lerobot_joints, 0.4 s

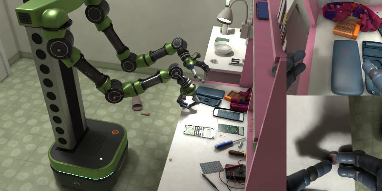R joints -22 32 81 -17 -74 -156, 679 -10 2, 4 0 -100, -100 5 -4, 7, tips 0 -12 129, 12 12 131, -12 12 130. L joints 6 22 99 45 -83 66, 739 194 97, 79 -2 -61, -11 -99 -10, 94, tips 0 56 146, 12 -55 147, -12 -55 147. Torso joints 385. Camera 843 -1366 1064, -24 77 -59, 96 28 -3
{"right_j1.pos": -22.3, "right_j2.pos": 31.7, "right_j3.pos": 80.9, "right_j4.pos": -17.2, "right_j5.pos": -73.8, "right_j6.pos": -155.5, "right_grip.pos": 5, "right_thumb_x.pos": 0.0, "right_thumb_y.pos": -12.0, "right_thumb_z.pos": 129.3, "right_index_x.pos": 11.5, "right_index_y.pos": 12.0, "right_index_z.pos": 130.7, "right_middle_x.pos": -11.5, "right_middle_y.pos": 11.6, "right_middle_z.pos": 130.5, "left_j1.pos": 5.6, "left_j2.pos": 22.4, "left_j3.pos": 99.2, "left_j4.pos": 45.0, "left_j5.pos": -82.8, "left_j6.pos": 66.3, "left_grip.pos": 74, "left_thumb_x.pos": 0.0, "left_thumb_y.pos": 55.7, "left_thumb_z.pos": 145.6, "left_index_x.pos": 11.5, "left_index_y.pos": -54.9, "left_index_z.pos": 146.8, "left_middle_x.pos": -11.5, "left_middle_y.pos": -55.0, "left_middle_z.pos": 146.8, "t1.pos": 384.8}

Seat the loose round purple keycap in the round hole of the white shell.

{"right_j1.pos": -22.3, "right_j2.pos": 31.7, "right_j3.pos": 80.9, "right_j4.pos": -17.2, "right_j5.pos": -73.8, "right_j6.pos": -155.5, "right_grip.pos": 3, "right_thumb_x.pos": 0.0, "right_thumb_y.pos": -10.9, "right_thumb_z.pos": 128.3, "right_index_x.pos": 11.5, "right_index_y.pos": 10.1, "right_index_z.pos": 129.8, "right_middle_x.pos": -11.5, "right_middle_y.pos": 10.4, "right_middle_z.pos": 129.5, "left_j1.pos": 5.6, "left_j2.pos": 22.4, "left_j3.pos": 99.2, "left_j4.pos": 45.0, "left_j5.pos": -82.8, "left_j6.pos": 66.3, "left_grip.pos": 74, "left_thumb_x.pos": 0.0, "left_thumb_y.pos": 56.0, "left_thumb_z.pos": 145.5, "left_index_x.pos": 11.5, "left_index_y.pos": -54.5, "left_index_z.pos": 146.4, "left_middle_x.pos": -11.5, "left_middle_y.pos": -54.5, "left_middle_z.pos": 146.4, "t1.pos": 384.8}
